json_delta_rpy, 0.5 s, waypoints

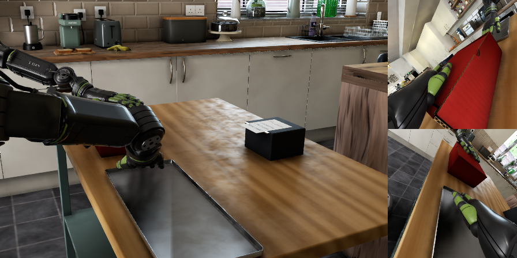R 501 -255 -12, 1 6 -100, 35 93 6, 30, tips 55 104 74, 26 144 97, 4 154 101, -17 145 98, -39 120 88. L 569 144 23, 31 -37 -88, -55 68 -48, 29, tips 54 -104 74, 27 -143 96, 5 -154 102, -18 -145 96, -41 -122 84. Base. Camera 248 -1030 403, 43 85 -31, 90 -44 1

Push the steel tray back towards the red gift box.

{"right": {"position": {"x": 1.1, "y": 29.2, "z": -3.9}, "rotation": {"roll": 0.1, "pitch": -0.2, "yaw": -0.1}, "grip": 0.30, "thumb": {"thumb_x": -0.4, "thumb_y": 0.0, "thumb_z": 0.0}, "index": {"index_x": -0.1, "index_y": -0.1, "index_z": 0.1}, "middle": {"middle_x": 0.3, "middle_y": -1.3, "middle_z": 1.2}, "little": {"little_x": -0.1, "little_y": 2.6, "little_z": -3.6}}, "left": {"position": {"x": -1.5, "y": 2.9, "z": -8.8}, "rotation": {"roll": 0.1, "pitch": 0.2, "yaw": -0.1}, "thumb": {"thumb_x": 1.4, "thumb_y": 1.2, "thumb_z": 1.2}, "index": {"index_x": -0.9, "index_y": 0.9, "index_z": 0.9}, "middle": {"middle_x": -1.0, "middle_y": 2.0, "middle_z": 0.0}, "ring": {"ring_x": 0.0, "ring_y": 0.8, "ring_z": 1.2}, "little": {"little_x": 0.7, "little_y": -0.4, "little_z": 1.6}}, "base": {"forward": 0.0, "left": -0.1, "turn_left": 0.0}}
